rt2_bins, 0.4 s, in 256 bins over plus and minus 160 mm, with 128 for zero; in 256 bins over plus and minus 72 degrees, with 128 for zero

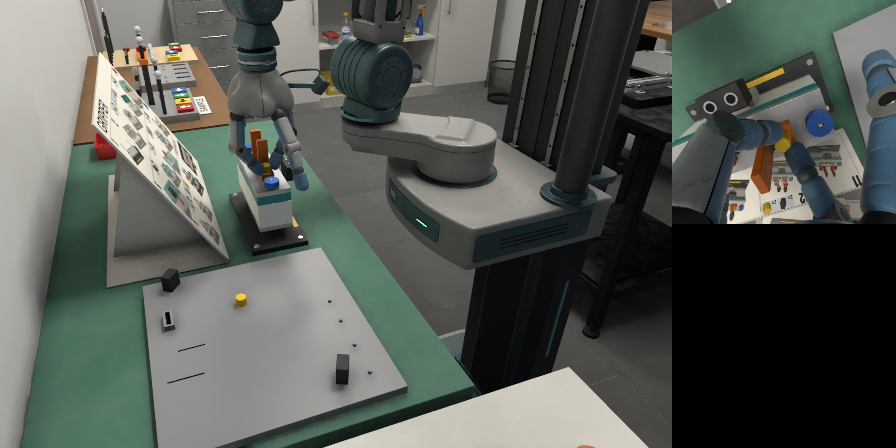R 401 -54 986, 1 1 -100, 94 35 1, 10, tips 0 -15 157, 97 0 156, 0 14 157, -98 0 156. Base. Camera 576 738 1359, -30 -79 -53, -93 36 -1

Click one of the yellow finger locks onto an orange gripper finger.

0 128 128 130 128 128 128 234 128 121 131 128 128 128 128 139 133 128 128 128 128 128 128
